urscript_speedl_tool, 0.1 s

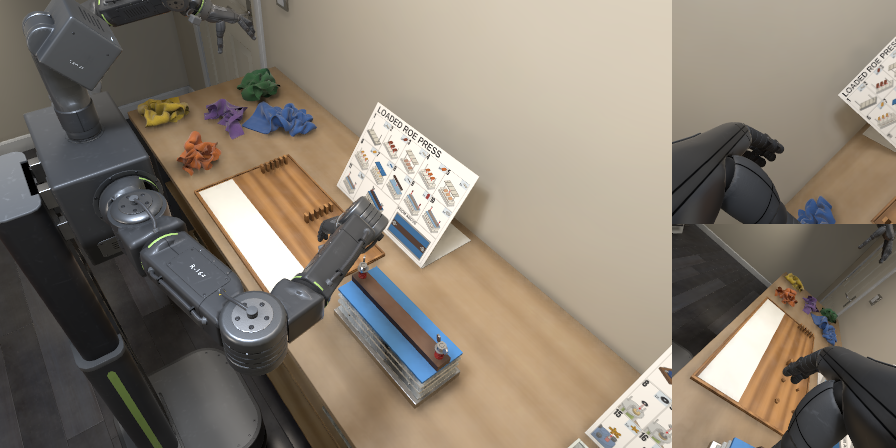R -3 811 715, 0 100 0, -45 0 89, 81, tips 12 -11 103, 20 89 104, 6 90 106, -8 33 55, -18 33 50. L -270 630 1316, 18 98 9, -87 20 -46, 81, tips 13 10 103, 18 -89 104, 3 -90 105, -11 -90 102, -24 -88 86. Base. Camera 1082, 0 71 70, 100 0 0

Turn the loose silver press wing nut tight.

halt
